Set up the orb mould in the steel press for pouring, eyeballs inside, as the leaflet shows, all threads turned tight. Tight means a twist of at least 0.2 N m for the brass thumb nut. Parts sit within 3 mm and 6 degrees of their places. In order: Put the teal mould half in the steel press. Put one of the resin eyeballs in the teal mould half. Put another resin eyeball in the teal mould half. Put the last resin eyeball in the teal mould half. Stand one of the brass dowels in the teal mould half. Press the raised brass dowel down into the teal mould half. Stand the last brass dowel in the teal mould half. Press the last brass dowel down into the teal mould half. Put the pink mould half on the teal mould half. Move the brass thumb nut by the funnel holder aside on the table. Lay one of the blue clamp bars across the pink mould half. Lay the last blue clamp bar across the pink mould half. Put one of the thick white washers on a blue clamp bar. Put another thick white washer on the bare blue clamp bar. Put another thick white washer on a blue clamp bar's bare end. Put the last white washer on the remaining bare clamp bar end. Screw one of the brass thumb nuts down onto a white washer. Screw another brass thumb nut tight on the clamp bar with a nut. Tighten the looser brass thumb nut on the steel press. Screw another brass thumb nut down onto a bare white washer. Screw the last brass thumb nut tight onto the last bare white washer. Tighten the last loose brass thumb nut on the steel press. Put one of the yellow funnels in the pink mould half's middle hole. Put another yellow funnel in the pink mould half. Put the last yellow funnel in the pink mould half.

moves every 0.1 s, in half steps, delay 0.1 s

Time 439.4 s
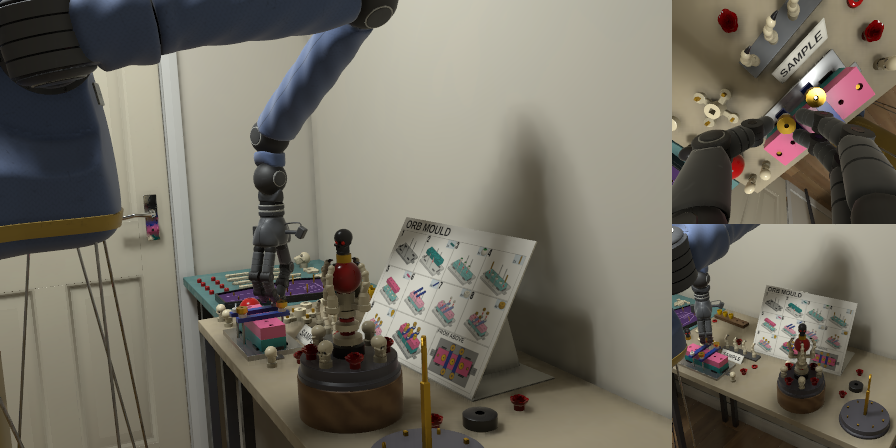C509 R461601653499600498473497404026t500475677i515524678m485523678e513445593

R494498501500398500500
R494498499502398500500e478466527
R496498499502396500500
R496496499502396500500
R494498499500398500500e478468523
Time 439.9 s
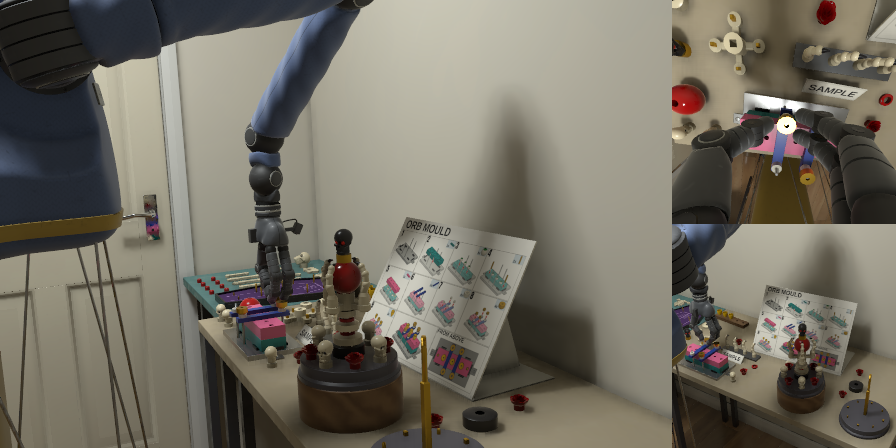C509 R460601653501600498555497417026t500475677i515524678m485523678e508436599

R496498497500398500500
R496498497500398500500e476468523
R498498498502398500500
R496502497502402500500t500502500i500499500m500499500
R498502500502418500500t500505500i500496500m500496500e498496500
